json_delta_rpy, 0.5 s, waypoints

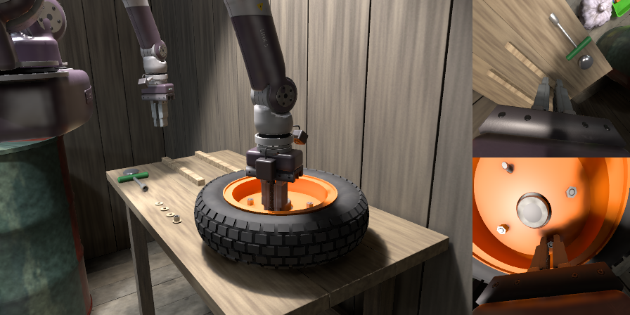R 447 -153 92, -1 -1 -100, 60 -80 0, 12. L 359 452 188, 0 0 -100, -67 74 0, 13. Base. Camera 142 -721 380, 36 89 -27, 92 -39 -4

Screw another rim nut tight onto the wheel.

{"right": {"position": {"x": 0.0, "y": 0.4, "z": 0.3}, "rotation": {"roll": -0.1, "pitch": 0.1, "yaw": -5.2}, "grip": 0.29}, "base": {"forward": 0.1, "left": 0.1, "turn_left": 0.0}}
